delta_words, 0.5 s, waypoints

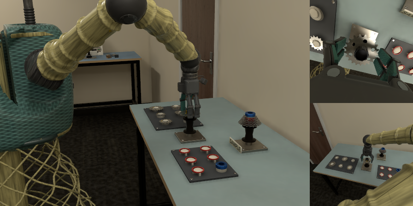R 136 445 1365, 0 100 1, 22 1 -98, 87. Base. Camera 564, -1 28 96, 100 3 0

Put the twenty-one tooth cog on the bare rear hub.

R left 1 down 11 tipaway 0 close 10 B500500500
